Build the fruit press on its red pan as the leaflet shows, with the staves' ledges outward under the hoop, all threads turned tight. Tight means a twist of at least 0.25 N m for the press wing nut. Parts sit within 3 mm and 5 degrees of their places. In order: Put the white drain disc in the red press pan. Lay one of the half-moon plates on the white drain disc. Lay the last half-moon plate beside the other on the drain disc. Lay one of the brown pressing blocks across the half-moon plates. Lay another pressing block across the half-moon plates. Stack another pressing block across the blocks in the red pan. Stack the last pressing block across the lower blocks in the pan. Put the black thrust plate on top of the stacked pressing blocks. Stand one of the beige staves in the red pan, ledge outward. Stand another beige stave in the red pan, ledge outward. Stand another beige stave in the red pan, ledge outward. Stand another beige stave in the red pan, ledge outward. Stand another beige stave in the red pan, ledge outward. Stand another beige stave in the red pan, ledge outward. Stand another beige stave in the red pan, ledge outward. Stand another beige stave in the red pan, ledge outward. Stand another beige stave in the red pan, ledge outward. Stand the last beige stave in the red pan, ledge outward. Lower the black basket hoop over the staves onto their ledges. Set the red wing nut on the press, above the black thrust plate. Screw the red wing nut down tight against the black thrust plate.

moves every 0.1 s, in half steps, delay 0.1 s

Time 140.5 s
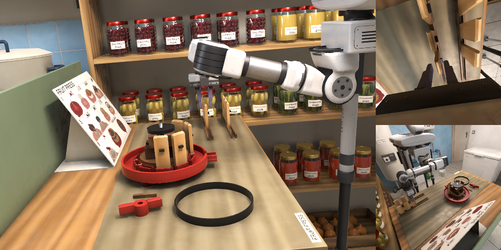C515 R512585603500600500600500502028e514528512

hold
hold
hold
hold
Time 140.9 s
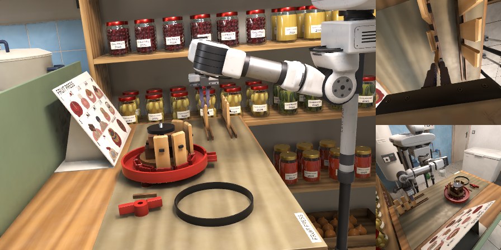C515 R512585603500600500600500502009e514528512

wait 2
R498472496
R492446490500498500500
R475444468500486500500
R457462445500470500500
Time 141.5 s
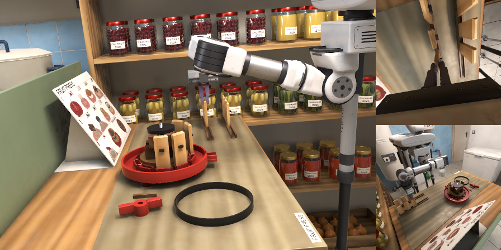C515 R510578602500600500600500504009e516524510

R445474430500448500500
R444480427500432500500
R445482425498422499500
R444484424498420499500e513500445
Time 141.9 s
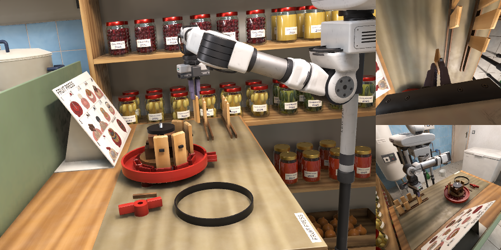C515 R499572587500600500590500543009e519520497

R444486424500420500500e508516446
R444488424500420500500e513506449
R445486423499420502500e520488453
R445488423497422501500
